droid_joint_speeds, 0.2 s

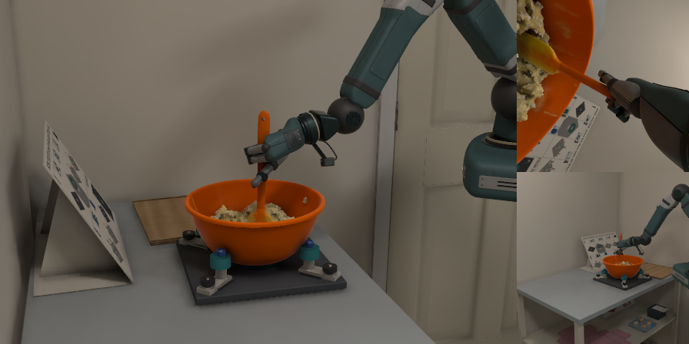R joints -41 31 118 -45 -77, 566 397 242, 94 4 -32, -3 100 3, 0, tips 65 96 79, 23 46 56, 5 45 53. Torso joints 712. Base. Camera 29 1611 606, 36 -89 -28, -93 -38 0

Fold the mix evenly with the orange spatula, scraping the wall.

[0.32, -0.05, 0.11, -0.04, -0.04, 1.00, 0.000, 0.000, 0.000, 0.000, 0.000, 0.000, 0.000, 0.000, 0.000, 0.000, 0.000, 0.000, 0.00]
